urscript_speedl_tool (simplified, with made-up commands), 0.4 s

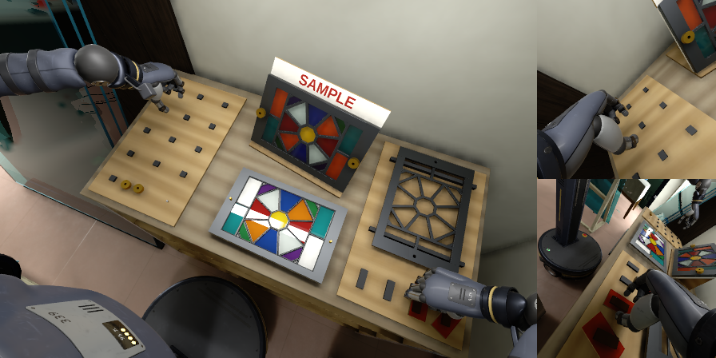R 311 675 22, 0 100 -1, -91 0 41, 19, tips 15 23 124, 16 71 125, 6 44 74, -10 40 66, -22 40 59. L -267 595 505, 0 100 0, -57 0 -82, 25, tips 15 -19 124, 15 -75 126, 6 -43 74, -10 -40 66, -21 -39 59. Base. Camera 708, -2 91 42, 100 3 0

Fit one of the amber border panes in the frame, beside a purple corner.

right: speedl(in_tool([0.000, 0.000, 0.000, 0.00, 0.00, 0.00]), a=5)
right: rq_move(220)
right: set_thumb([0.000, 0.006, 0.000])
right: set_index([-0.001, -0.013, 0.001])
right: set_middle([0.000, 0.000, 0.000])
right: set_ring([0.000, 0.000, 0.000])
right: set_little([0.000, 0.000, 0.000])
left: speedl(in_tool([0.000, 0.000, 0.000, 0.00, 0.00, 0.00]), a=5)
left: rq_move(189)
left: set_thumb([0.000, 0.000, 0.000])
left: set_index([0.000, 0.000, 0.000])
left: set_middle([0.000, 0.000, 0.000])
left: set_ring([0.000, 0.000, 0.000])
left: set_little([0.000, 0.000, 0.000])
set_base([0.000, 0.000, 0.000])
